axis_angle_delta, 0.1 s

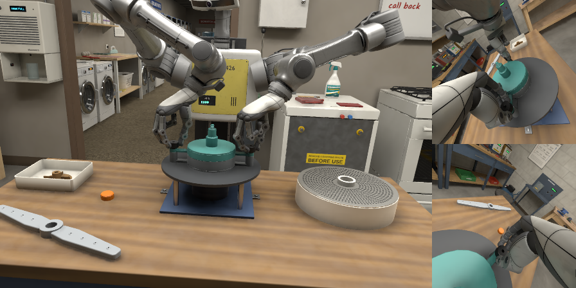R 551 -99 974, -1 1 -100, 38 -92 -1, 18, tips 16 32 134, 26 66 136, 6 66 135, -10 44 62. L 552 112 974, 0 1 -100, -39 92 1, 18, tips 16 -33 134, 26 -67 136, 6 -67 135, -11 -45 62. Base. Camera 1382 57 1245, -95 -5 -31, -6 100 4

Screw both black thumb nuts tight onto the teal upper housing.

right position: 0.0 0.1 0.0; rotation: -0.01 0.02 -1.00 21.1; gripper: 0.3; thumb: 0.1 2.1 -0.7; index: -0.2 -1.3 -0.4; middle: 0.0 -0.9 -0.4; ring: 0.0 0.0 -0.1
left position: 0.1 0.1 -0.1; rotation: -0.01 0.01 -1.00 21.4; gripper: 0.3; thumb: 0.2 -2.1 -0.7; index: -0.3 1.5 -0.5; middle: 0.0 0.9 -0.4; ring: 0.0 -0.1 -0.1
base: 0.0 0.0 0.0
